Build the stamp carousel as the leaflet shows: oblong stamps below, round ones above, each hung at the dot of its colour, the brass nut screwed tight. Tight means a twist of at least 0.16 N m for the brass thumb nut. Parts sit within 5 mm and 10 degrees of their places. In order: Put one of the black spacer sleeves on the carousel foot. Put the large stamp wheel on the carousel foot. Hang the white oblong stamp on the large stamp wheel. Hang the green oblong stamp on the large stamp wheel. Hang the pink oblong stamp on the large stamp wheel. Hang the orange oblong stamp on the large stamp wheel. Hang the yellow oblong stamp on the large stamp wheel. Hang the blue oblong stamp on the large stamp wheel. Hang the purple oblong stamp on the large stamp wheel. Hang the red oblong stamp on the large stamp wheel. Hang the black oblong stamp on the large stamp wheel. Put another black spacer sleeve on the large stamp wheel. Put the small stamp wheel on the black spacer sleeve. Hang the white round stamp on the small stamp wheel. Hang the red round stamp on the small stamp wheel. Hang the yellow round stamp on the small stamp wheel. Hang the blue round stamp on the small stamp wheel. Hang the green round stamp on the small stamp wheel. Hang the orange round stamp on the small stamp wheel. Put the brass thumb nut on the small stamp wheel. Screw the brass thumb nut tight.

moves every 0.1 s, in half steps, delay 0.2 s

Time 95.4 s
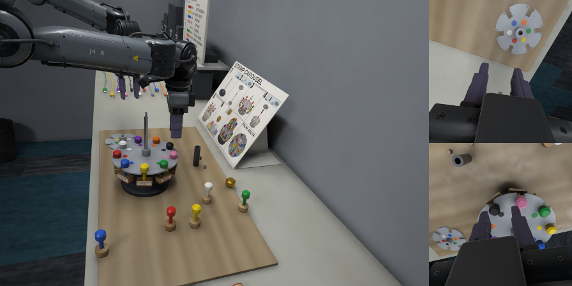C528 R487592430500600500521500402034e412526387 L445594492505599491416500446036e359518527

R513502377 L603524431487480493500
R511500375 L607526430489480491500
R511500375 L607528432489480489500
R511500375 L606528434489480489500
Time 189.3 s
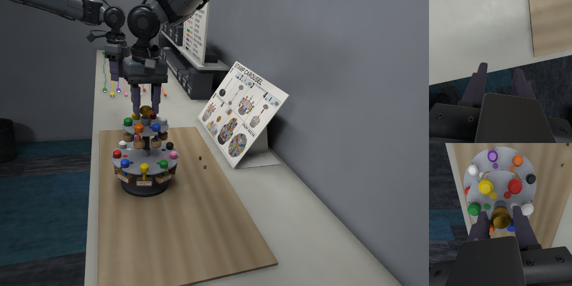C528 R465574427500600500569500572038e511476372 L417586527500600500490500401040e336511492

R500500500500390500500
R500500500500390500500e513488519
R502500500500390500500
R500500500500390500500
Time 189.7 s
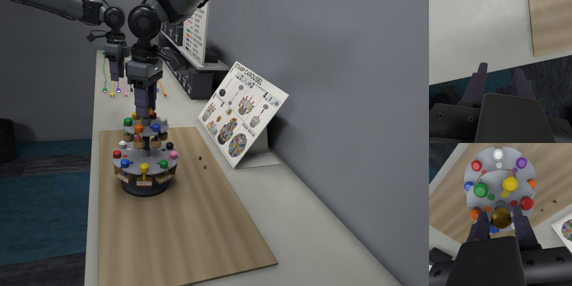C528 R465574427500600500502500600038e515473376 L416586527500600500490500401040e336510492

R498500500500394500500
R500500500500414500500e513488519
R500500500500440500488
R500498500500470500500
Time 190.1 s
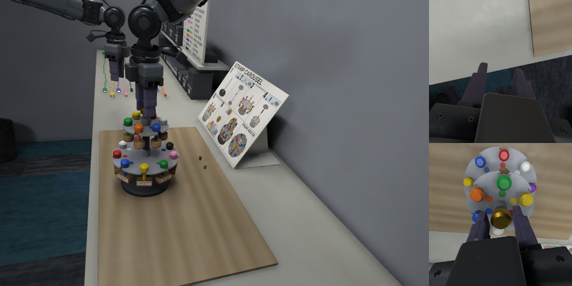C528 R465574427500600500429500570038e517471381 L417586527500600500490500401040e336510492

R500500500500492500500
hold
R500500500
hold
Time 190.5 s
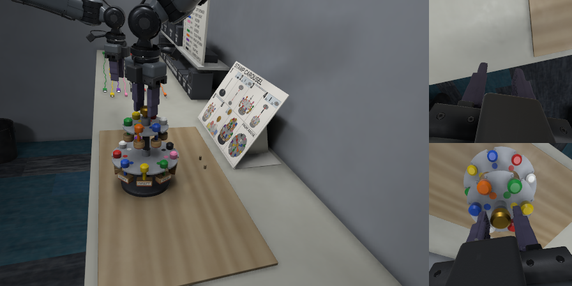C528 R465574427500600500416500555030e518470382 L417586527500600500490500401040e336510492

R500500500500504500500
R500500500500520500495
R500500500500544500500
R500500500500574500500
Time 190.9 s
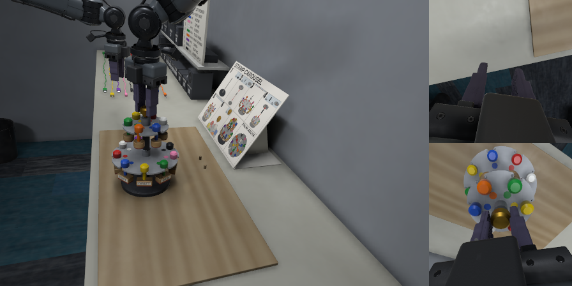C528 R465574427500600500420501560030e517471381 L417586527500600500490500401040e336510492

R500500500500598500500e491510481
R500500500500608500500
R500500500500610500500
R500500500502610500500e486508479
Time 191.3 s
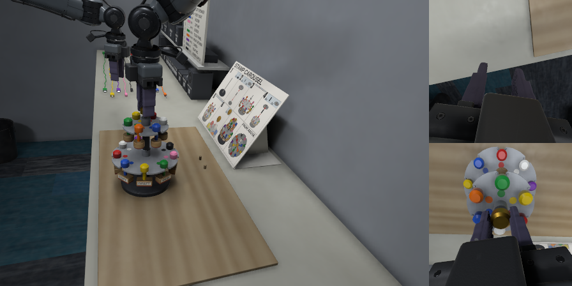C528 R465574427500600500466500594030e515473377 L417586527500600500490500401040e336511492

R500500500500610500500
R500500500500610500500
R500500500500610500500
R500500500500610500500e489506487
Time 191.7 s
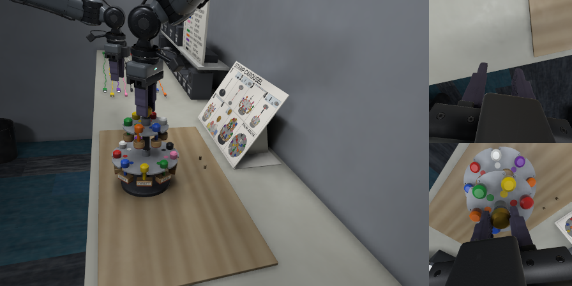C528 R465574427500600500557500582030e512475373 L417586527500600500490500401040e336511492

R500500498500610500500
R500500498500610500500
R500500498500610500500
R500500498500610500500e491506491
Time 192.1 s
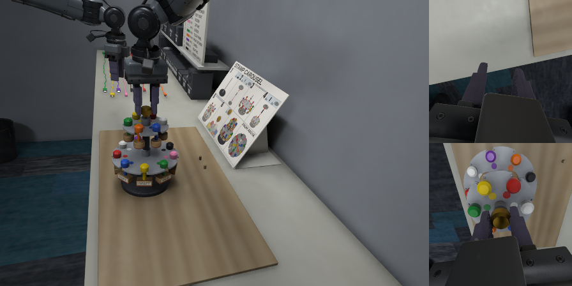C528 R465574427500600500599500512030e509477370 L417586527500600500490500401040e336510492

R500500498500610500500
R500500498500608500500
R500500498500606500500
R500500500500586500500
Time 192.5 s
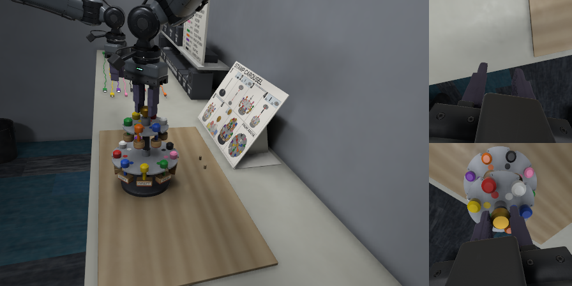C528 R465574427500600500582500442030e506479367 L417586527500600500490500401040e336510492

R500500500500560500500
R500500500500532500500e500500502
hold
hold
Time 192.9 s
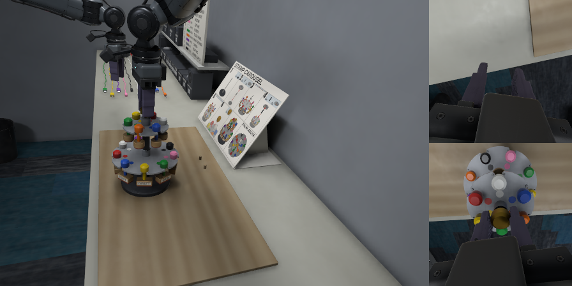C528 R465574427500600500536500407029e505480366 L417586527500600500490500401040e336510492

R500500500500500500510
R500500500500500500509
hold
hold
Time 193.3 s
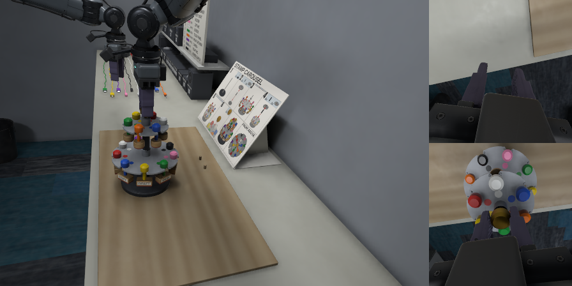C528 R465574427500600500535500406030e505480366 L417586527500600500490500401040e336510492

R498500500500496500500
R498500500500478500500
R500500500500456500500
R502500500500426500500
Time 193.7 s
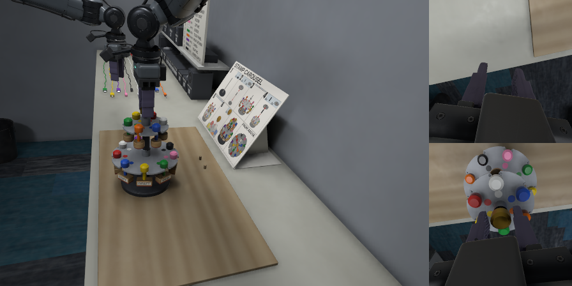C528 R465574427500600500542500409038e505480366 L417586527500600500490500401040e336510492

R500500500500402500500
R500500500500392500500e515490515
R500500500500390500500
R500498500500390500500
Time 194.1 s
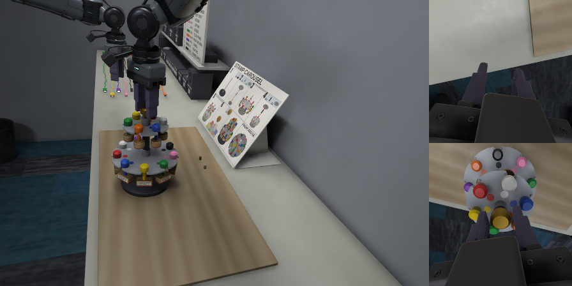C528 R465574427500600500585500447038e507478368 L417586527500600500490500401040e336510492

R498500498500390500500
R500500500500390500500e515490517
R502500500500392500500
R502500500500390500500
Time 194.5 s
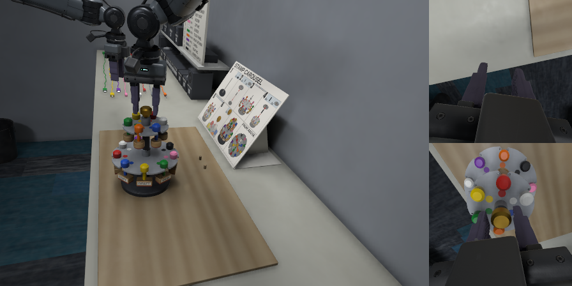C528 R465574427500600500596500528038e510476371 L417586527500600500490500401040e336510492

R498500500500390500500
R500500500500390500500e516490521
R500500500500390500500
R502500500500390500500
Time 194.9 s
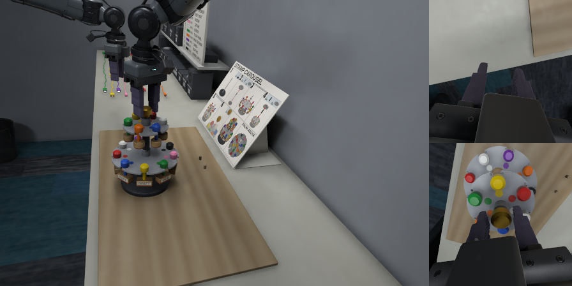C528 R465574427500600500543500590038e513474374 L417586527500600500490500401040e336511492

R500500500500390500500e514488521
R500500500500390500500
R500500500500394500500
R500500500500416500500
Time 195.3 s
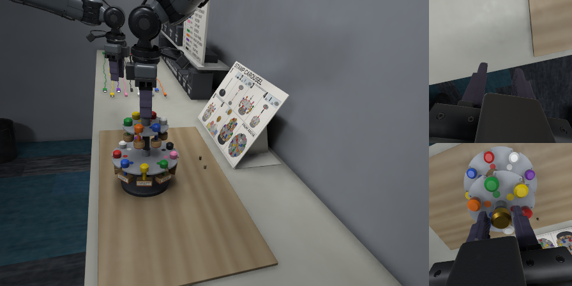C528 R465574427500600500460500592038e516472379 L417586527500600500490500401040e336510492

R500500500500440500487e509492515
R500500500500468500500
hold
hold
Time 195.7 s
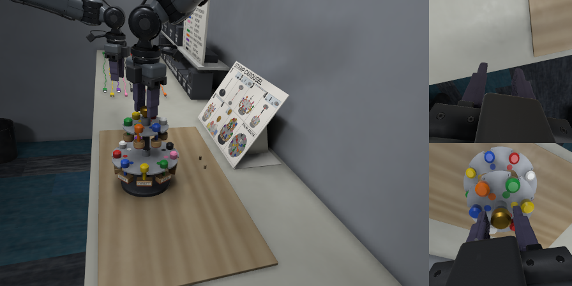C528 R465574427500600500417500556038e518470382 L417586527500600500490500401040e336510492

hold
hold
R500500500500504500495
R500500500500520500500
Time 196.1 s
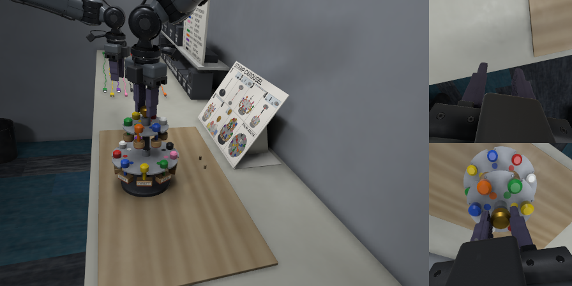C528 R465574427500600500416500555030e518470382 L417586527500600500490500401040e336510492

R500500500500544500500
R500500500500574500500
R500500500500598500500e491508481
R500500500500608500500
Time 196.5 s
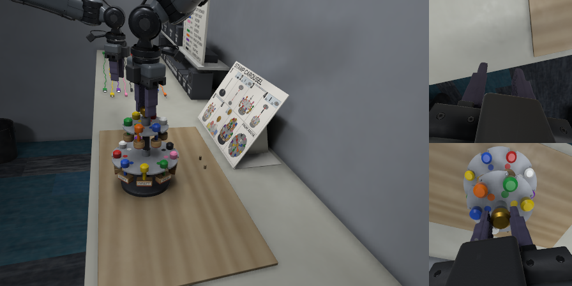C528 R465574427500600500447500585030e516472379 L417586527500600500490500401040e336510492

R500500500500610500500
R500500500500610500500
R500500500500610500500e489508485
R500500500500610500500
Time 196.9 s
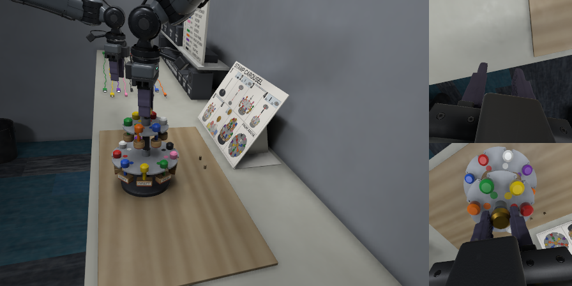C528 R465574427500600500528500596030e513474375 L417586527500600500490500401040e336510492

R500500500500610500500
R500500500500610500500
R500500500500610500500e489508489
R500500498500610500500
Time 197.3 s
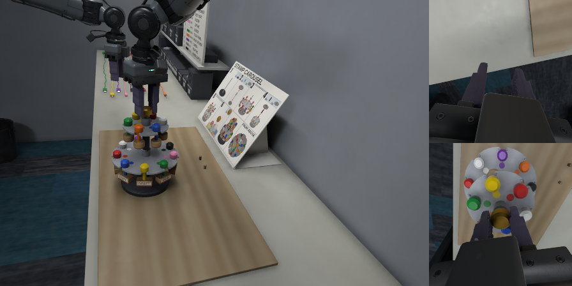C528 R465574427500600500591500542030e510476371 L417586527500600500490500401040e336510492

R500500498500610500500
R500500498500610500500
R500500498500610500500e489508493
R500500500500610500500
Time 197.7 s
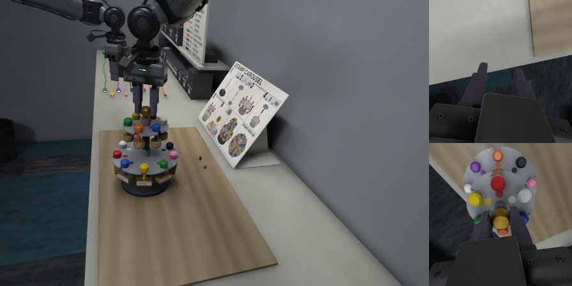C528 R465574427500600500596500471030e507478368 L417586527500600500490500401040e336510492

R500500500500606500500
R500500500500586500500
R500500498500560500500
R500500498500532500500
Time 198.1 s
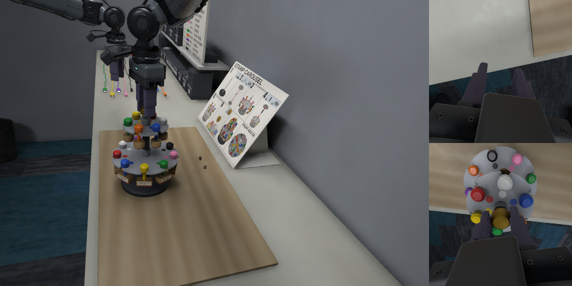C528 R465574427500600500548500413030e505480366 L417586527500600500490500401040e336511492

hold
hold
R500500500500500500510
R500500500500500500509
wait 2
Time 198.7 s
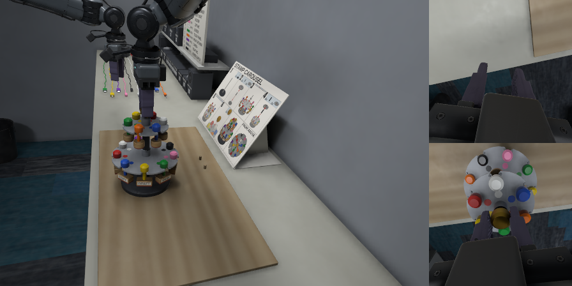C528 R465574427500600500535500407030e504480365 L417586527500600500490500401040e336511492

hold
hold
R500500500500496500500
R500500500500478500500
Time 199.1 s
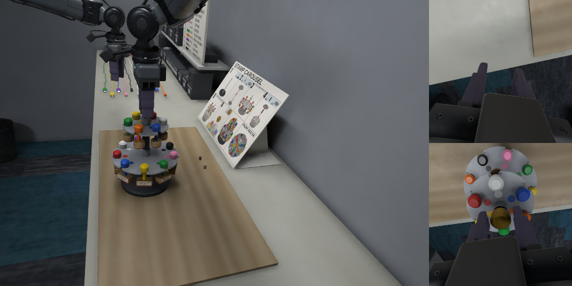C528 R465574427500600500536500407039e504480365 L417586527500600500490500401040e336511492

R500500500500456500500e511492509
R500500500500428500500
R500500500500402500500
R498500500500392500500
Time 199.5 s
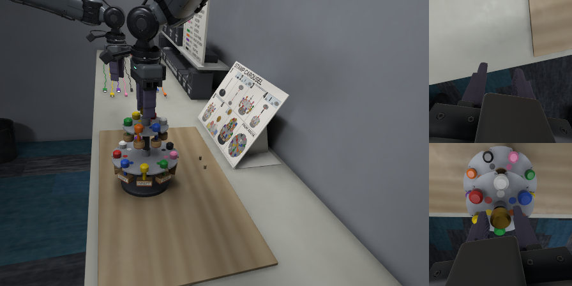C528 R465574427500600500565500424039e506479367 L417586527500600500490500401040e336511492

R500500500500390500500
R500500500498390500500e515494519
R500500500500390500500
R500500502500390500500e515490515
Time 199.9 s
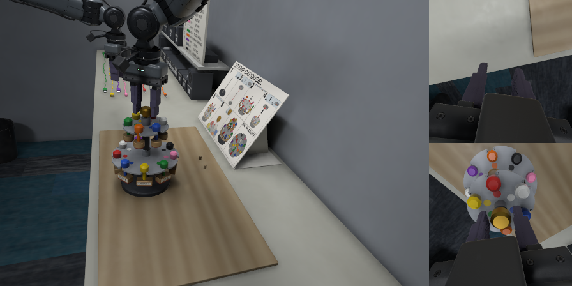C528 R465575427500600500600500497039e508478369 L417586527500600500490500401040e336511492

R500500498500390500500
R500500500500390500500
R500500500500390500500e515490519
R500498502500390500500
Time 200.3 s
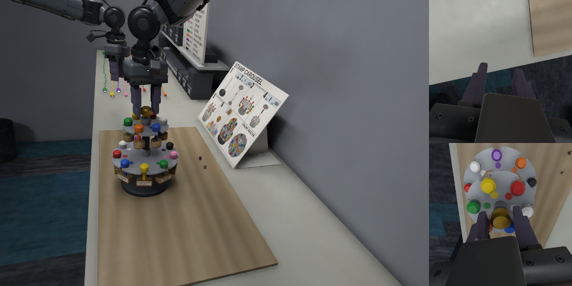C528 R465575427500600500561500580039e511476372 L417586527500600500490500401040e336510492

R502498500500390500500
R500500498500390500500e513488517
R500500500500390500500
R500500502500390500500
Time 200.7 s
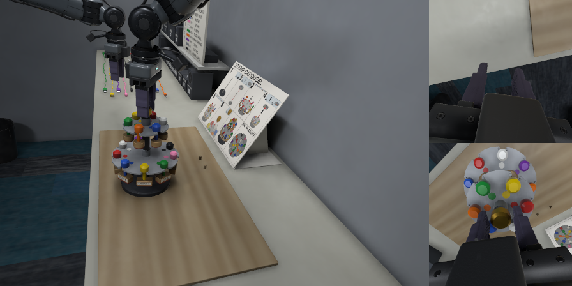C528 R465574427500600500481500598039e514473376 L417586527500600500490500401040e336511492

R498500500500394500500e514488521
R500500500500416500500
R502500500500440500487
R500500500500468500500
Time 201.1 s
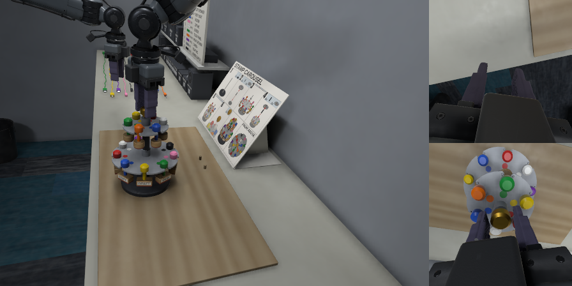C528 R465574427500600500421500562039e517471381 L417586527500600500490500401040e336510492

hold
R500500500
hold
hold
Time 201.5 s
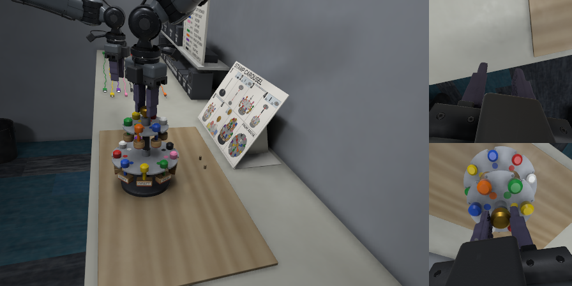C528 R465574427500600500416500554030e518470381 L417586527500600500490500401040e336510492

R500500500500504500495
R500500500500522500500
R500500500500544500500
R500500500500574500500e493506486
R500500500500598500500
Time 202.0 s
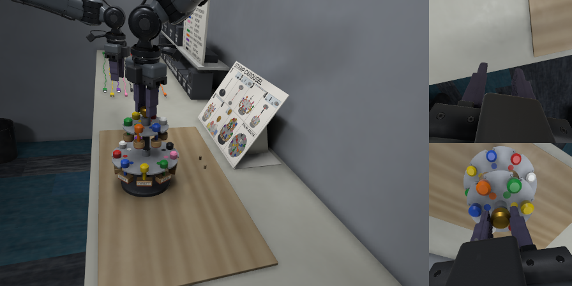C528 R465574427500600500423500564030e517471380 L417586527500600500490500401040e336510492

R500500500500608500500
R500500500500610500500
R500500500500610500500e489510483
R500500500500610500500
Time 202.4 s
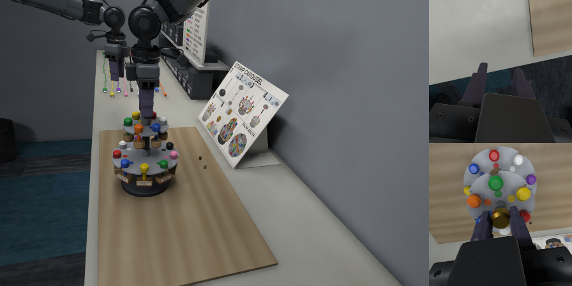C528 R465574427500600500497500600030e514474376 L417586527500600500490500401040e336510492

R500500500500610500500
R500500500500610500500e487508485
R500500500500610500500
R500500500500610500500
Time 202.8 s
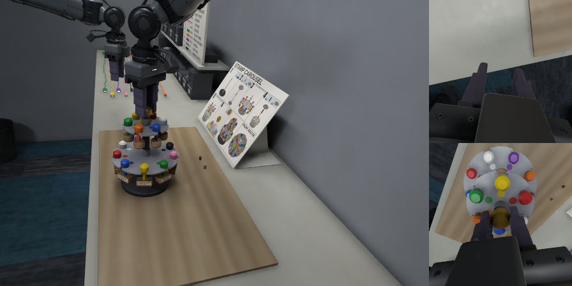C528 R465574427500600500565500576030e511476372 L417586527500600500490500401040e336510492

R500500500500610500500e489508489
R500500500500610500500
R500500500500610500500
R500502500500610500500
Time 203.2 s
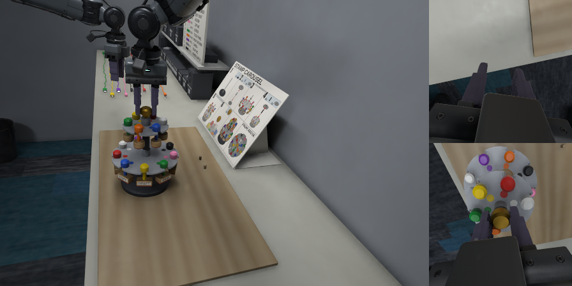C528 R465574427500600500600500491030e508478369 L417586527500600500490500401040e336511492

R500502500500610500500e489508491
R500502500500606500500
R500500500500586500500
R500500500500560500500
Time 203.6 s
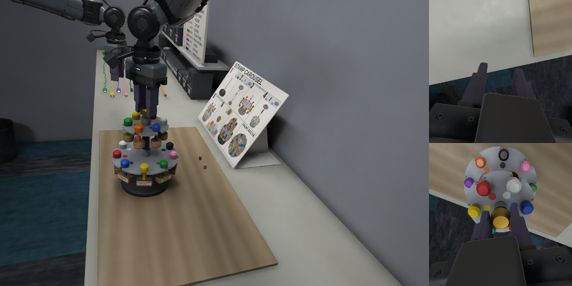C528 R465575427500600500561500420030e505479366 L417586527500600500490500401040e336511492

R500500500500532500500
hold
hold
R500500500500500500510
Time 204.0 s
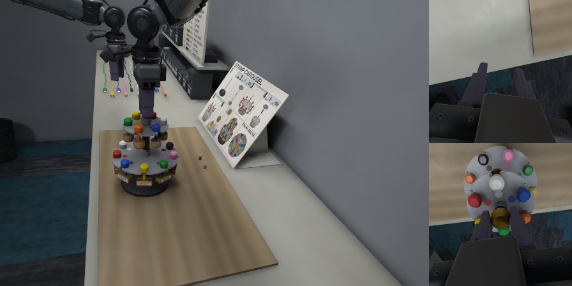C528 R465575427500600500536500407030e504480365 L417586527500600500490500401040e336511492

R500500500500500500509
hold
hold
R500500500500496500500
R500500500500478500500
